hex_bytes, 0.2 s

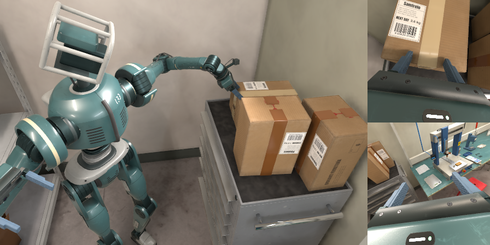R -366 584 378, 90 34 -28, -28 -4 -96, 110. L 260 775 1127, 66 75 2, 4 0 -100, 77. Camera 938, -1 65 76, 100 1 0

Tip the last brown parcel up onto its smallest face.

8008008008008008000007958027BD8008008004CD
